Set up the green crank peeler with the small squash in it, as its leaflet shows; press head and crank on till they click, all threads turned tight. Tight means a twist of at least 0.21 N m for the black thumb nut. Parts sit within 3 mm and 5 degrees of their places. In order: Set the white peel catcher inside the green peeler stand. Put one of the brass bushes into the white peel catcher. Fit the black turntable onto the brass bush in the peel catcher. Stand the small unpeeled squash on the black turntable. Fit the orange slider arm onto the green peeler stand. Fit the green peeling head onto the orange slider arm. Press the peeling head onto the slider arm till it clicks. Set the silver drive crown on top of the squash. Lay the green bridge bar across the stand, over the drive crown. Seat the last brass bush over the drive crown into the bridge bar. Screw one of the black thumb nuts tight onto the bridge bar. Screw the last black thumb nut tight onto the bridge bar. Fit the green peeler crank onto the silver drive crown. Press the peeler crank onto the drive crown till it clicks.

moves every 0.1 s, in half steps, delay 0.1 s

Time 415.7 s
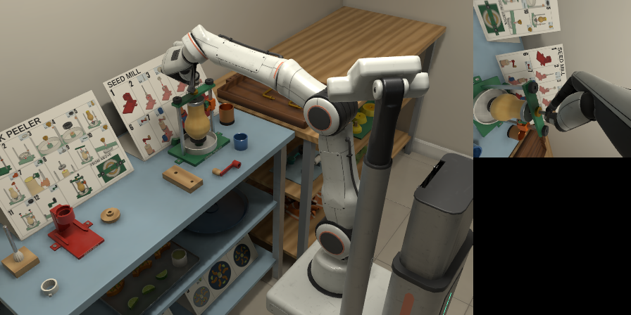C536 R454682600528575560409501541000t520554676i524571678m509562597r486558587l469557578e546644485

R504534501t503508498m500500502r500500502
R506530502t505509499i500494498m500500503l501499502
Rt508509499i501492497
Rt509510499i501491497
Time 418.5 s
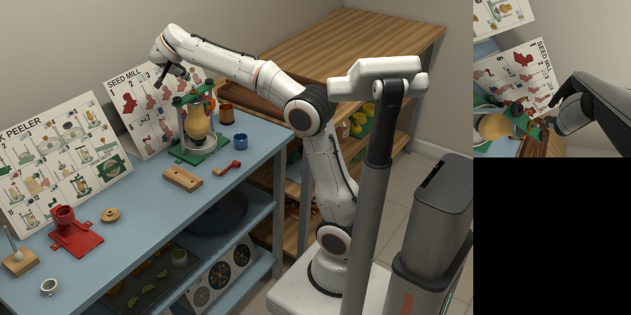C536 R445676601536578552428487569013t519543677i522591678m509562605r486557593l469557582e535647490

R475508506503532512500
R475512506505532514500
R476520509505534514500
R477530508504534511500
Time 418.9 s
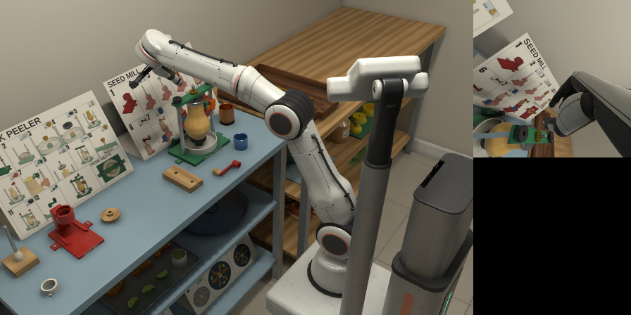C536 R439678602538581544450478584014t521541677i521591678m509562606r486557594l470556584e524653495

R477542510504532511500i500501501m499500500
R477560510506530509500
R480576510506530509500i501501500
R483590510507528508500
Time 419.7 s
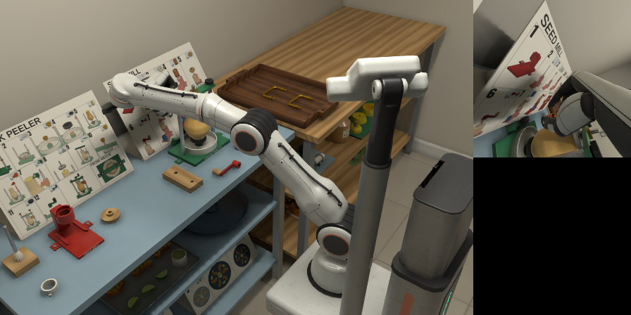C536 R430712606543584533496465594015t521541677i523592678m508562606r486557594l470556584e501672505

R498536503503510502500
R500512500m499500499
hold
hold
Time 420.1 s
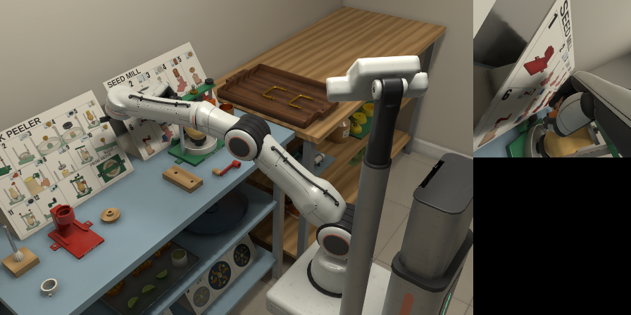C536 R429717607543584533500464593015t521541677i523592678m508562606r486557594l470556584e498675506

Ri500501500
R503496500m499500500
R504484498499498502500
R504468498499496502500i500501500
R506442495499494502500i501501500
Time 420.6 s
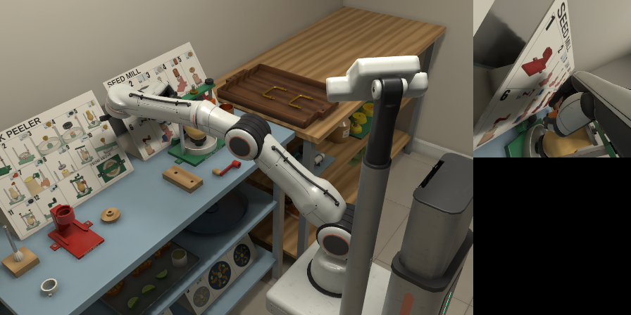C536 R429714607542584533499464593015t521541677i523592678m507562606r486557594l470556584e499674506

R506422492498490503500
R507404490498484503500i501501500m499499500
R510402490495480504500i501500501
R510418490492474504500
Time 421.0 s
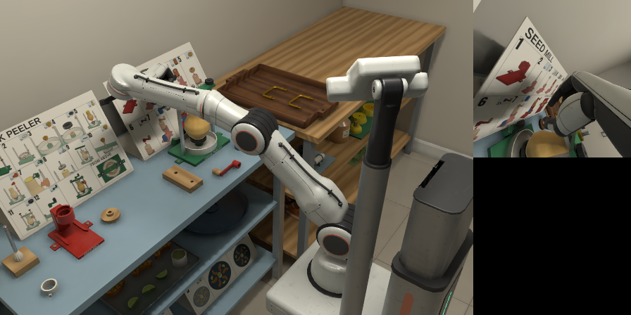C536 R430698605538585535491466593015t521541677i525592678m506562606r486557594l470556584e503669504

R511436488491468506500i501500500
R513456490491464506500m499500500
R514468491490464507500
R512480491490464507500
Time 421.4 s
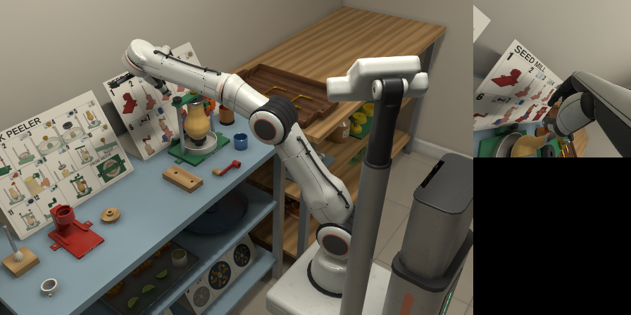C536 R432685603526589537467473590015t521541677i526592678m506562606r486557594l470556584e518656499

R512482491490464507500
R513484490490464507500
R513482492490466507500
R513484492490466507500i500501500
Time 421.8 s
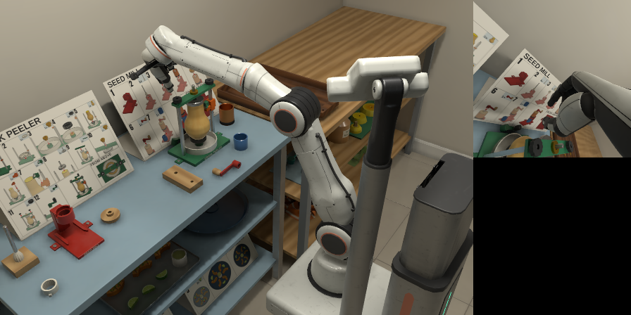C536 R433681601513593535444478580015t521541677i526592678m505562606r486557594l470556584e529650495

R512486494488466506500m499500500
R512486494488468506500i501501500
R511486496491470506500
R511486496491472506500
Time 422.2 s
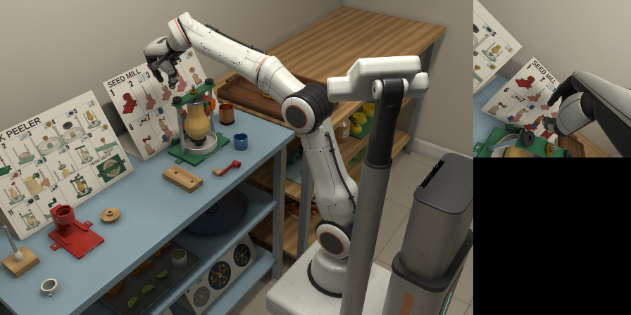C536 R434679599503595530427482566015t521541677i528592678m505562606r486557594l470556584e535648495

R511488496489472504500
R509488494489472504500
R510488493489470504500
R512486494489470504500m499500500
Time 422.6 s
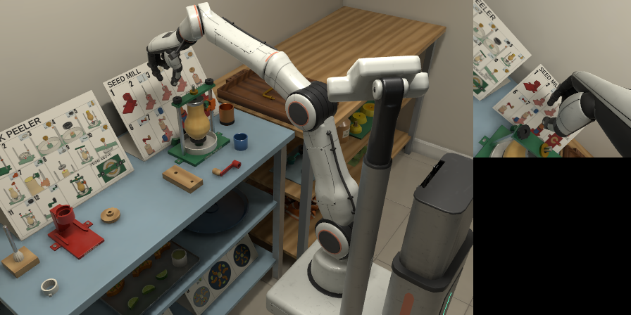C536 R435676598496597524416483552015t521541677i528593678m505562606r486557594l470556584e537648497

R511486496491470506500
R508488496491474506500
R508492496492480504500
R504498498494490501500i501500500
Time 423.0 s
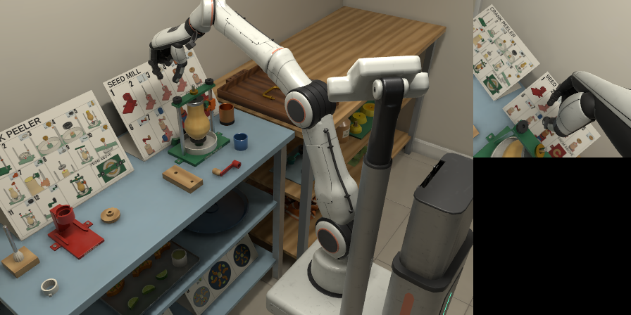C536 R437673597488598516408483534015t521541677i528593678m504562606r486557594l470556584e537650502

Rm499500500
R501500498
hold
B500499500
Rm499500500 B504492500
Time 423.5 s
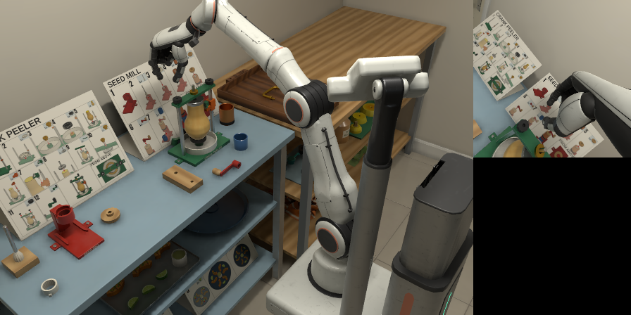C536 R437673596488598514407484532015t521541677i529592678m503562606r486557594l470556584e536651504

B510480500
B516466500
Ri500500501 B520455500
Rm499500500 B523450501
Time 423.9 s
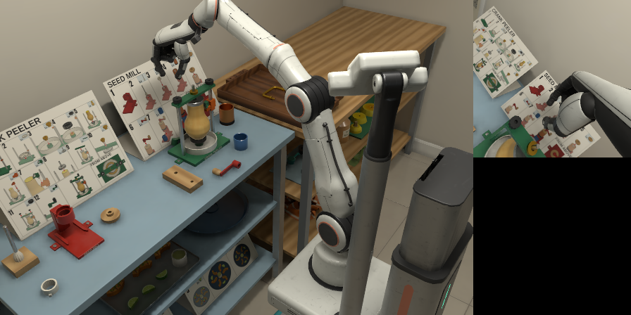C536 R439673604488598515407484532015t521541677i529592678m503562606r486557594l470556584e539651513

Ri501500500 B523449501
Rm499500500 B521454500
Rm499500500 B518462500
B512474500
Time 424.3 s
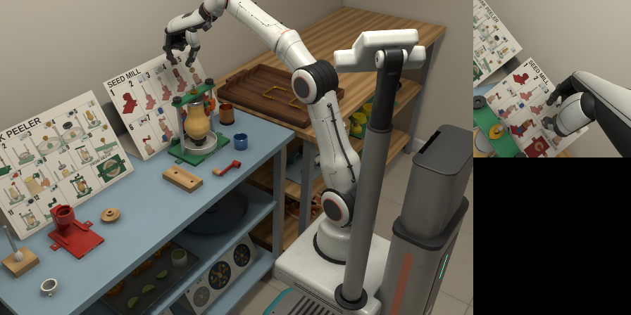C536 R446674628488598514407484532015t521541677i531592678m502562606r486557594l470556584e545651535

Rm499500500 B505488500
hold
hold
hold
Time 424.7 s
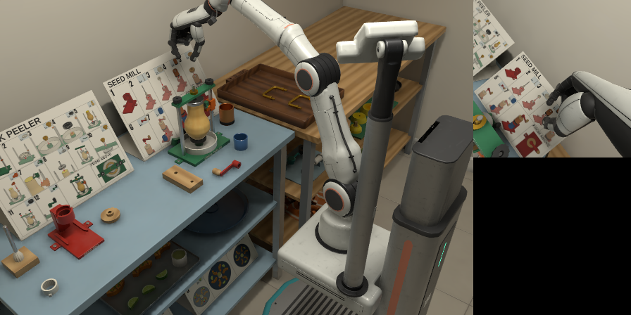C536 R448673635488598514407484532015t521541677i531592678m502562606r486557594l470556584e548651543

hold
hold
hold
R501510498502492501500
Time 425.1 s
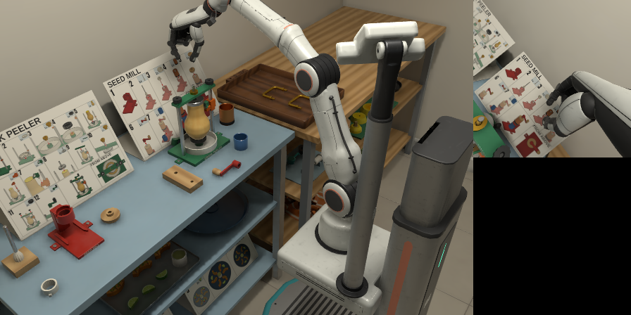C536 R448674635488598514407484532015t521541677i531592678m502562606r486557594l470556584e547651543

R501526498502484504500
R503542500502476504500
R504550498504470505500
R504556498502468507500
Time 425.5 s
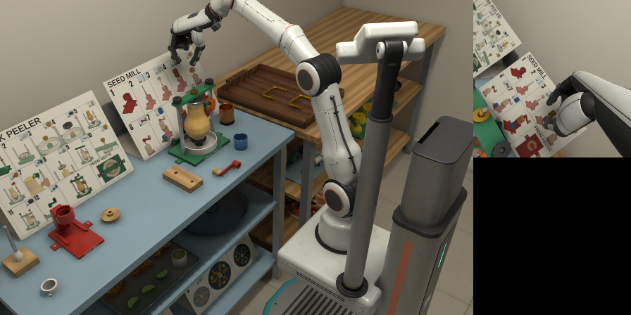C536 R448680635484598514403481518015t521541677i531592678m502562606r486557594l470556584e549651544

R502556497502468507500
R501556498502468507500
R501556498504466505500r499500499
R504558498502466504500
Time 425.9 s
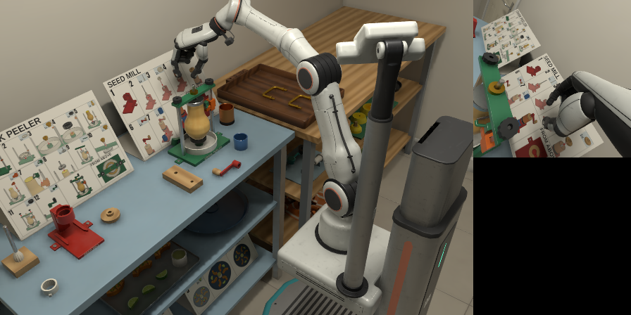C536 R447692634477596512403477496015t521541677i531592678m502562606r486557594l470556584e549652547

R502556497501466506500
R500552497502464507500
R501548498502464507500
R501538496500464507500
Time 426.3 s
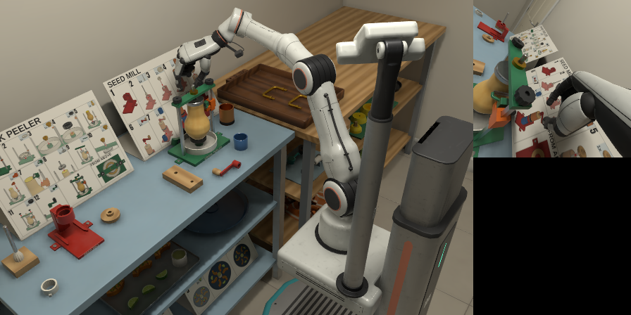C536 R447705634469595507410473467015t521541677i531592678m502561606r485557594l470556584e546658557

R500532493498464506500
R500530490499466504500
R500532487499472504500
R498536483499482502500r501500500
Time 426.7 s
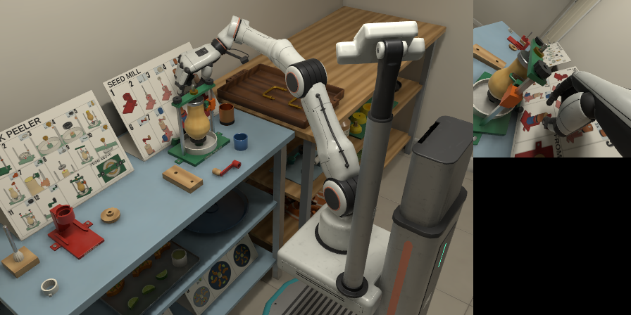C536 R446712632464593500421469447015t521541677i531592678m502561606r485557594l470556584e543664564

R497536480499492502500
R496532482
R498524486498498499500
R500512490
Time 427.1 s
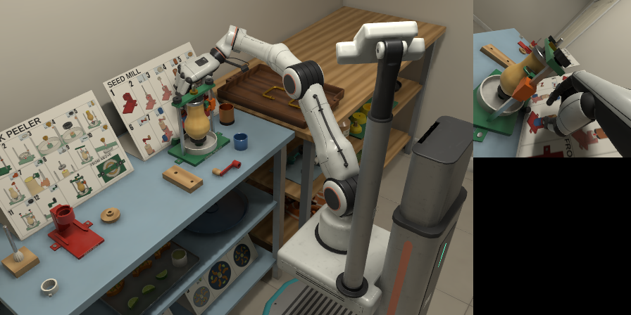C536 R445720628462592496426468440015t521541677i531592678m502561606r486557594l470556584e542666565

R501502496
Rr499500500
hold
hold
hold
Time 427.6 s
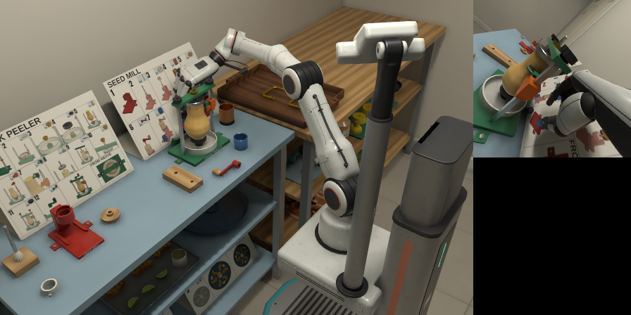C536 R445722627463593495427468440015t521541677i531592678m502561606r485557594l470556584e541666565

hold
R500498497
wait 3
Rt501492500i499508500r501500500
Rt501489500i499511500
Rt500490500
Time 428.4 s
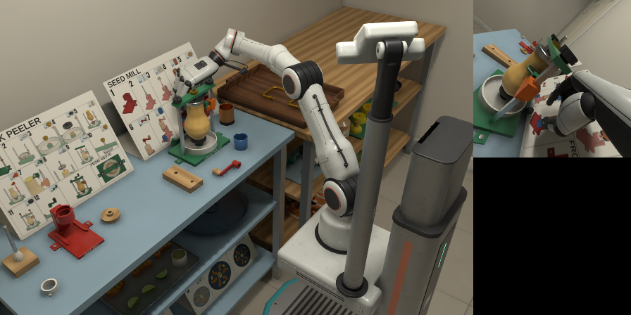C536 R445722627463593495427468440017t521540677i531594678m502561606r485557594l470556584e541666565

hold
Ri499501500
hold
Rr500500499
hold
Rr499500500
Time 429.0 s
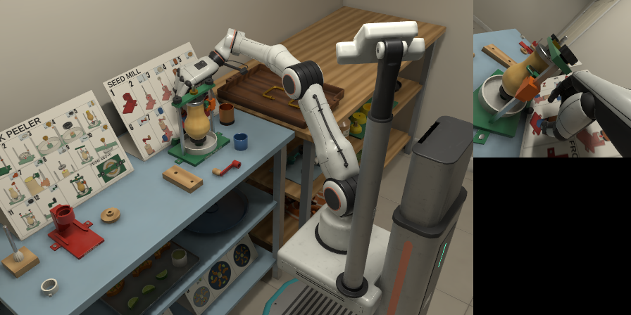C536 R445722627463593495427468440032t521529677i530604678m501561606r485557594l470556584e541666565

Ri499499500
hold
Rt500499500i501501500m499500500
Rt500490502i501513502m498501512
Rt500474502i506527502m499514541
Rt500462500i508538499m502549565
Rt500466497m500577557
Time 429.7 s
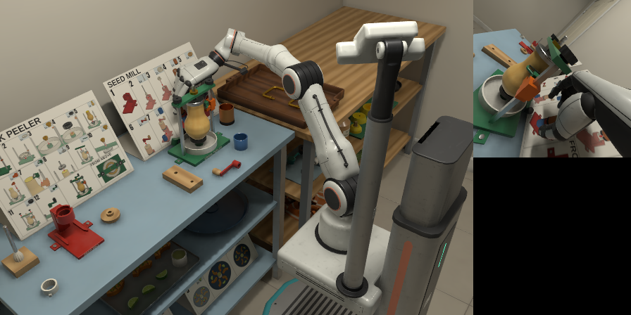C536 R445722627463593495427468440062t521512679i534624681m508567635r485557594l470556584e541666565

Ri502517496m497565528
Ri499506498m504542506
Ri498503499m503518500
Ri498504499m504509500
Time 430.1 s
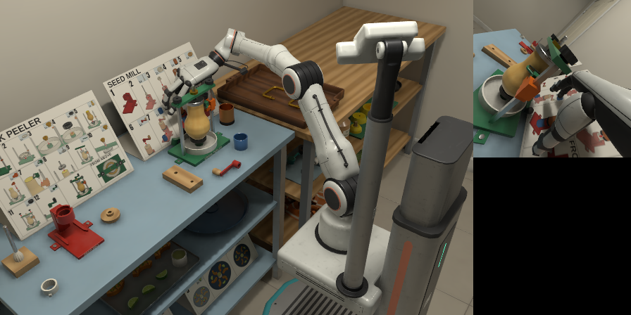C536 R445722627463593495427468440136t521485675i538645678m503644678r485557594l470556584e541666565

Rm503503500
Ri497502499m502495500
Ri494501500m499467496
Ri490501499m499429471
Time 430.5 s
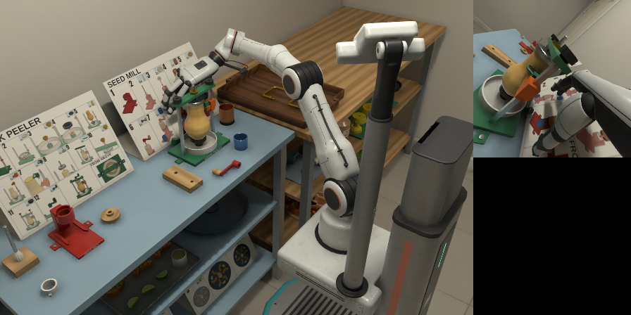C536 R445722627463593495427468440136t521485675i535648677m507645678r485557594l470556584e541666565

Ri490500500m500427444
Ri492500499m503453439
Rm502482462
Rm501495487
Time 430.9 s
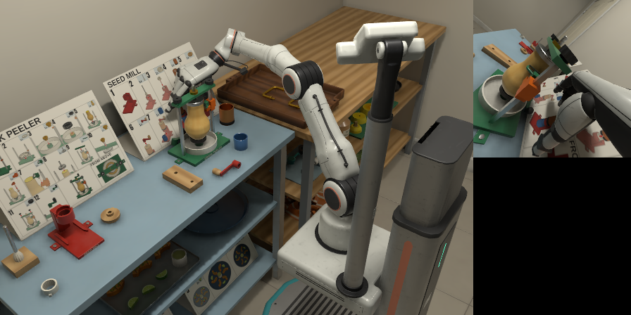C536 R445722627463593495427468440100t521485675i522648676m508564613r485557594l470556584e541666565

Rm501498492
hold
hold
Rt500509501i499488502
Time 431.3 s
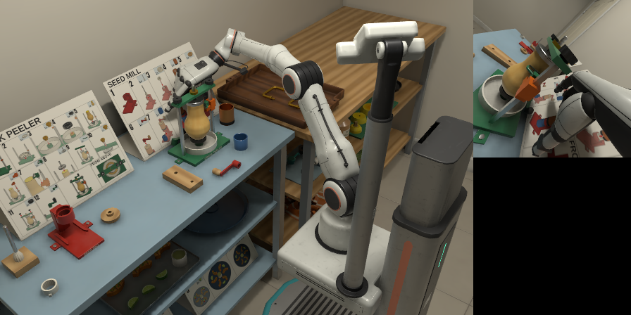C536 R445722627463593495427468440099t521485675i522649676m509562606r485557594l470556584e541666565

Rt500515501i499482502
Rt500515501i500483502
Rt500512500i500487500
Rt500512500i500488500
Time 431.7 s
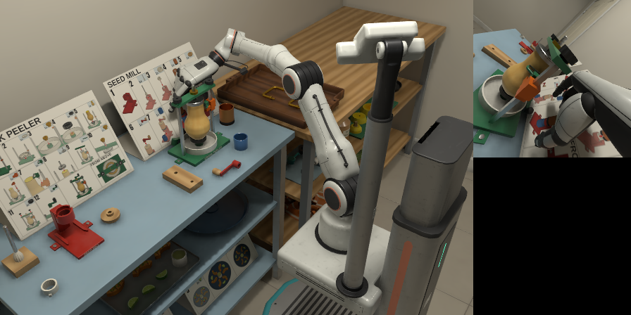C536 R445722627463593495427468440075t521500677i521630678m509562606r485557594l470556584e541666565

Rt500513500i500489500
Rt500512500i500488500
Rt500511500i500488500
Rt500510500i500488500
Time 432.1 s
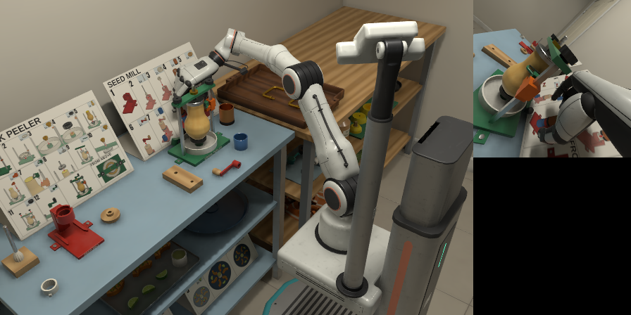C536 R445722627463593495427468440050t521517677i521613678m509562606r485557594l470556584e541666565

Rt500510500i500488500
Rt500509500i500488500
Rt500510500i500495500
Rt500510500i500495500
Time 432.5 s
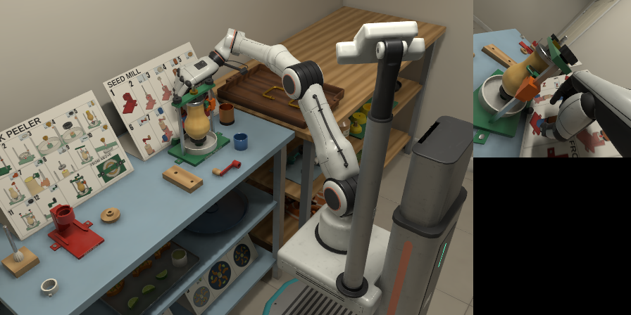C536 R445722627463593495427468440033t521527677i522600678m509562605r485557594l470556584e541666565

Rt501509499i501489498m500500499r500500498l501500499
Rt500500499i499498500m500501500r500500499l501500500
Rt500502500i499497500m500500501
R501500498t501517496i501486496m500500498r500501497l500500498
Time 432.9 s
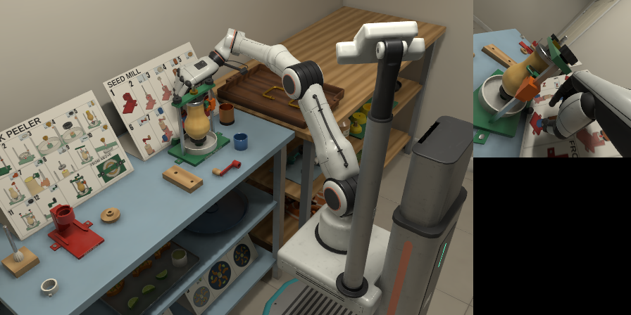C536 R445722627463593495427468440023t522535676i522595678m509562605r485557593l470556584e541666565

R501504496t500499501i500501500m500500501r500501500l500500501
R499508494t500497501r500500501
R500510493m500500502
R500510493
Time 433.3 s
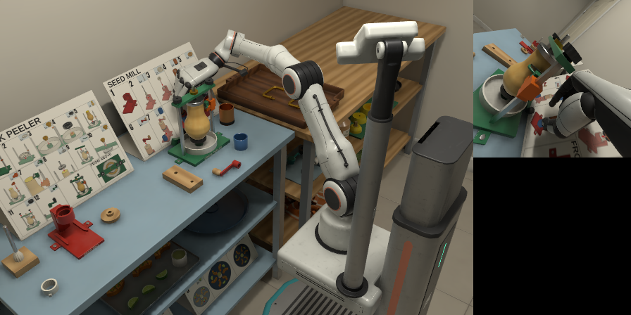C536 R445723627463593495427468440021t521537676i522595678m509562606r485557594l469556585e541665564

R499508492
R499508492
R500510493
R500510493
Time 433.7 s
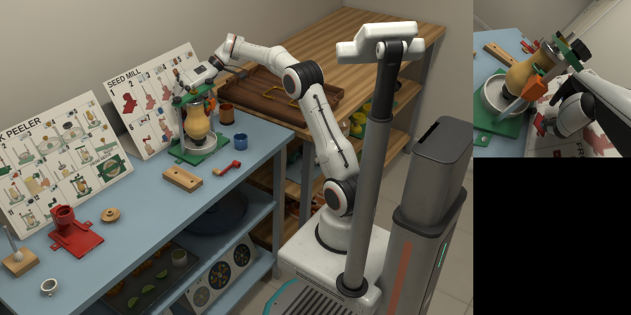C536 R444726625463593495427468440022t521536677i522596678m509562606r485557594l469556585e541665564

R500510493
R500510493
R500510493
R500508493
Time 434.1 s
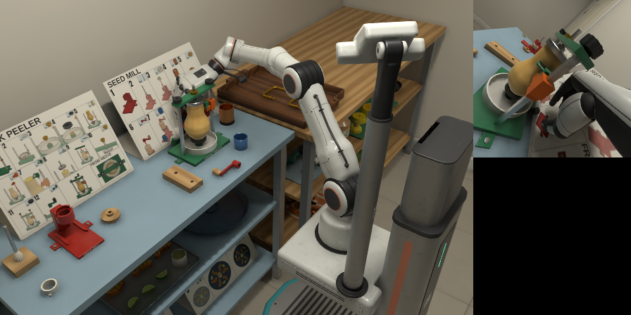C536 R444728624463593495427468440022t521536677i522596678m509562606r485557594l469556585e541664563

R500510493
R499510492
R499510492
R500508493
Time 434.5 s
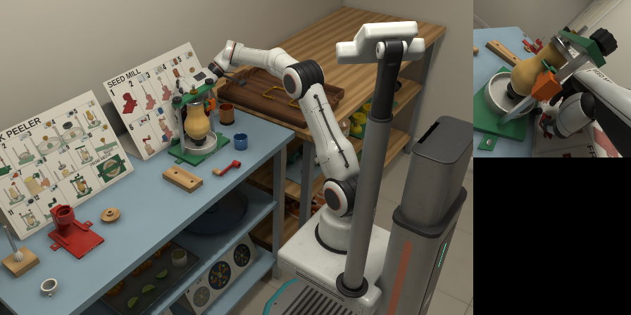C536 R444731622463593495427468440022t521536677i522596678m509562606r485557594l469556585e541664562

R500508493
R499506494
hold
hold
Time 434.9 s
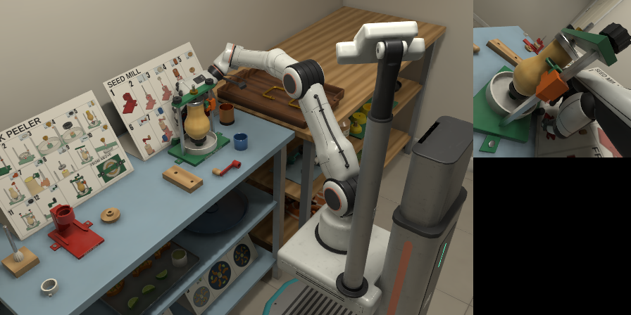C536 R443733621463593495427468440022t521536677i522596678m509562606r485557594l469556585e541663562

hold
R502502497
R502508494
R500512493
R499512492
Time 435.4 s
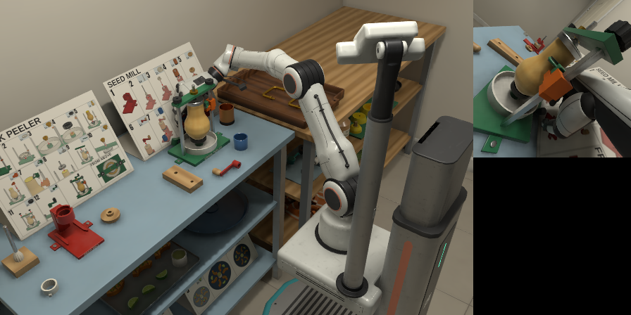C536 R444734621463593495427468440022t521536677i522596678m509562606r485557594l469556585e541663562

R499512492
R499512492
R500514493
R500512493
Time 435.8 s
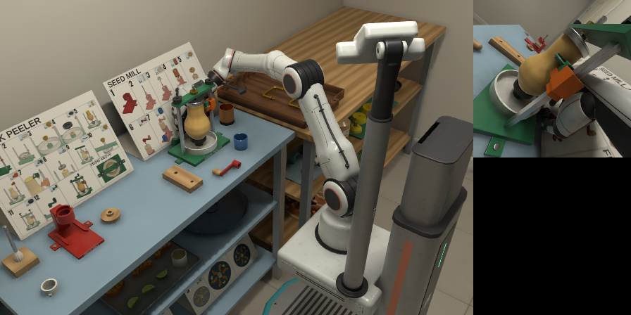C536 R443738619463593495427468440022t521536677i522596678m509562606r485557594l469556585e541663561

R500510493
R500508493
R501504496
R501500498
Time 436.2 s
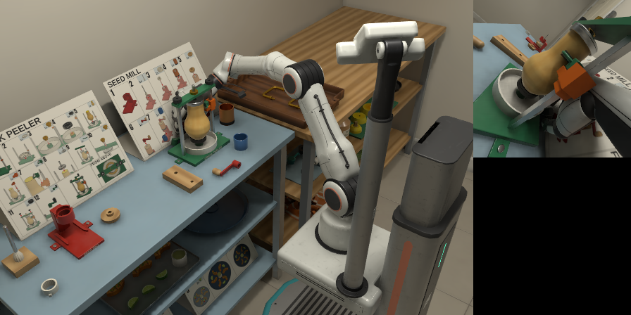C536 R443740618463593495427468440022t521536677i522596678m509562606r485557594l469556585e541663561

hold
Rt500506500i500496500
hold
Rt500506500i500495500
Rt500505500i500495500
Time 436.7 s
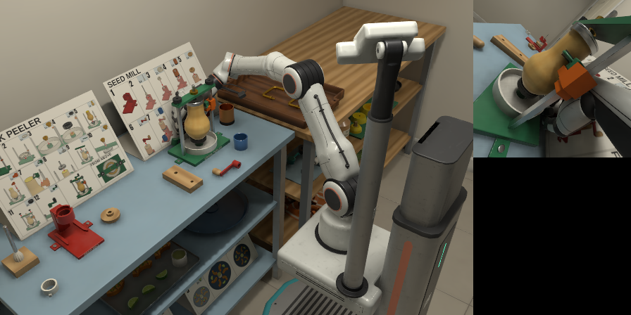C536 R443740618463593495427468440016t522541677i522593678m509562606r485557594l469556585e541663561

Rt500504500i500495500
Rt500504500i500495500
Rt499504500i500495500
Rt499505500i500495500
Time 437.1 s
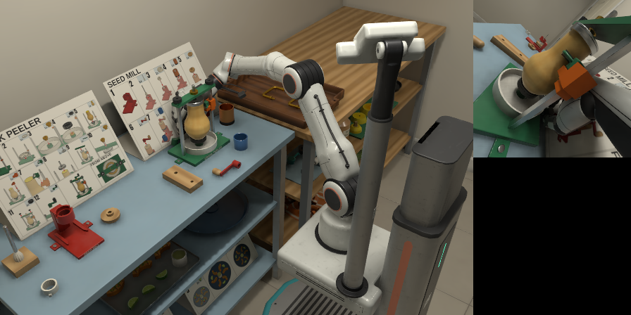C536 R443740618463593495427468440008t522546677i522588678m509562606r485557594l469556585e541663561

Rt500501500i500499500
Rt501506498i501493498m500500498r500500498l501500499
Rt501512496i502487496m500499495r501500496l501500496
Rt502516495i503484495r501500496
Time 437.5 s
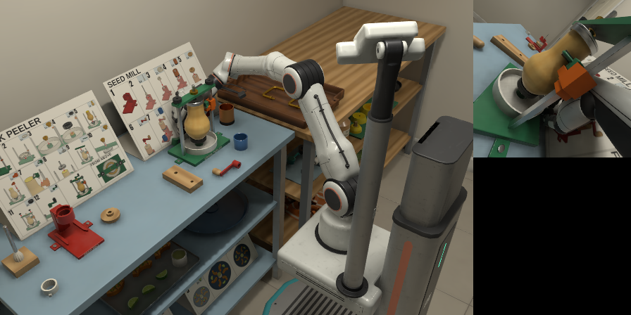C536 R443740618463593495427468440006t521547677i522586678m509562605r485557593l470556584e541663561

Rm500500495r500500496l501501496
Rt502517495i503484495m500500495r500500496l501501496
Rr500500496
Rm500500496r500501496l501501497
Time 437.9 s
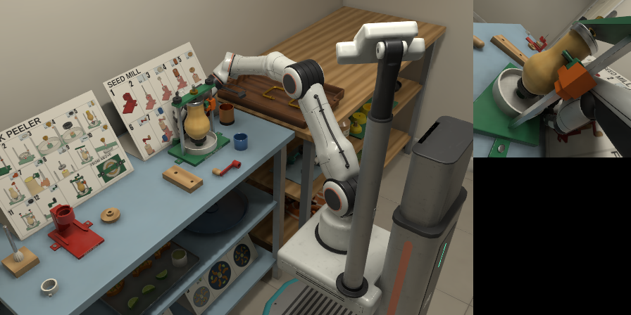C536 R443740618463593495427468440004t522548676i523585678m509561598r486557587l470557578e541663561

Rm500500496r500501496l500501497
hold
Rm500500496r500501496l500501497
hold
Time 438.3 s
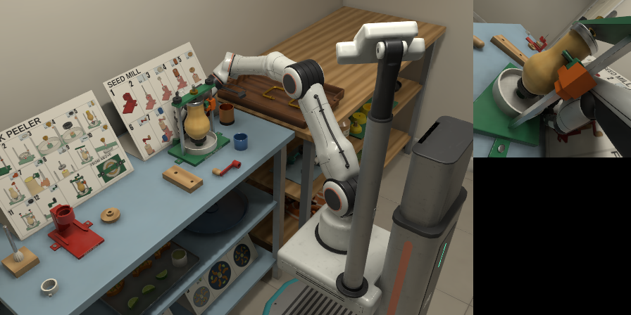C536 R443740618463593495427468440004t522548676i523585678m509562593r486558583l470558575e541663561

Rm500501497r499501497l500501498
R502496501
R502492501m500502498r499502499l500501499
R502486504
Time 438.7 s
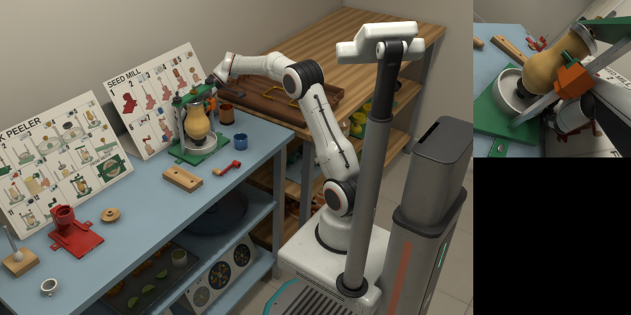C536 R443740618463593495427468440005t522548676i523585678m510563591r486558580l469559573e541663561

R504482505
R505480506r500502499
R504478508
R506472512
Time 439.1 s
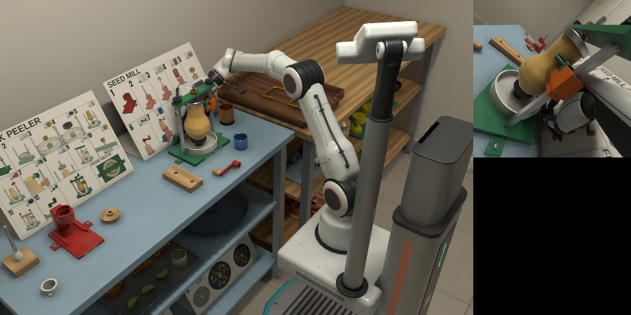C536 R443736620463593495427468440005t522548676i523585678m510564590r486561580l469560572e541663561

R506462515
R507454518
R507452520
R509452522
